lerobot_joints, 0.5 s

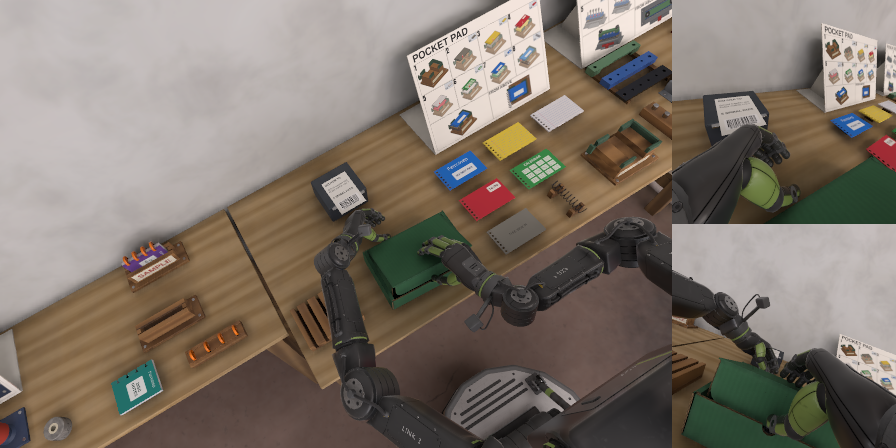R joints 49 19 -84 115 -21 -80 97, 477 65 104, 56 34 -76, 82 -6 57, 55, tips 14 12 125, 21 82 126, 4 82 126, -12 81 122, -28 86 110. L joints 56 24 -50 52 94 -50 4, 646 92 54, -17 -69 -70, -97 23 2, 38, tips 15 -19 125, 21 -72 126, 4 -72 126, -12 -74 122, -28 -78 110. Torso joints 420. Base. Camera 187 324 1070, 46 -12 -88, -49 -86 -15
{"right_j1.pos": 49.4, "right_j2.pos": 18.6, "right_j3.pos": -84.1, "right_j4.pos": 114.8, "right_j5.pos": -21.4, "right_j6.pos": -80.0, "right_j7.pos": 97.0, "right_grip.pos": 57, "right_thumb_x.pos": 14.0, "right_thumb_y.pos": 12.2, "right_thumb_z.pos": 124.8, "right_index_x.pos": 20.9, "right_index_y.pos": 81.8, "right_index_z.pos": 125.7, "right_middle_x.pos": 4.2, "right_middle_y.pos": 82.1, "right_middle_z.pos": 125.9, "right_ring_x.pos": -12.2, "right_ring_y.pos": 80.5, "right_ring_z.pos": 121.6, "right_little_x.pos": -28.0, "right_little_y.pos": 85.8, "right_little_z.pos": 109.8, "left_j1.pos": 56.4, "left_j2.pos": 23.7, "left_j3.pos": -50.0, "left_j4.pos": 51.6, "left_j5.pos": 94.5, "left_j6.pos": -49.5, "left_j7.pos": 3.6, "left_grip.pos": 39, "left_thumb_x.pos": 14.9, "left_thumb_y.pos": -19.4, "left_thumb_z.pos": 124.9, "left_index_x.pos": 21.1, "left_index_y.pos": -72.0, "left_index_z.pos": 125.6, "left_middle_x.pos": 3.5, "left_middle_y.pos": -72.2, "left_middle_z.pos": 125.5, "left_ring_x.pos": -12.5, "left_ring_y.pos": -73.6, "left_ring_z.pos": 121.7, "left_little_x.pos": -27.6, "left_little_y.pos": -77.7, "left_little_z.pos": 109.6, "t1.pos": 419.7, "forward.pos": 0.0, "left.pos": 0.0, "turn_left.pos": 0.0}

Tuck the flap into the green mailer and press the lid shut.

{"right_j1.pos": 50.3, "right_j2.pos": 17.8, "right_j3.pos": -78.8, "right_j4.pos": 116.2, "right_j5.pos": -6.2, "right_j6.pos": -82.8, "right_j7.pos": 93.7, "right_grip.pos": 69, "right_thumb_x.pos": 15.1, "right_thumb_y.pos": 5.5, "right_thumb_z.pos": 124.3, "right_index_x.pos": 20.9, "right_index_y.pos": 86.9, "right_index_z.pos": 125.4, "right_middle_x.pos": 3.8, "right_middle_y.pos": 87.5, "right_middle_z.pos": 125.8, "right_ring_x.pos": -12.6, "right_ring_y.pos": 87.4, "right_ring_z.pos": 121.7, "right_little_x.pos": -27.6, "right_little_y.pos": 89.1, "right_little_z.pos": 109.2, "left_j1.pos": 56.7, "left_j2.pos": 23.8, "left_j3.pos": -50.0, "left_j4.pos": 51.8, "left_j5.pos": 94.4, "left_j6.pos": -49.7, "left_j7.pos": 3.9, "left_grip.pos": 34, "left_thumb_x.pos": 15.0, "left_thumb_y.pos": -23.5, "left_thumb_z.pos": 124.8, "left_index_x.pos": 21.1, "left_index_y.pos": -70.0, "left_index_z.pos": 125.6, "left_middle_x.pos": 3.5, "left_middle_y.pos": -70.7, "left_middle_z.pos": 125.5, "left_ring_x.pos": -12.5, "left_ring_y.pos": -70.6, "left_ring_z.pos": 121.7, "left_little_x.pos": -27.6, "left_little_y.pos": -72.6, "left_little_z.pos": 109.6, "t1.pos": 419.5, "forward.pos": 0.0, "left.pos": 0.1, "turn_left.pos": 0.0}
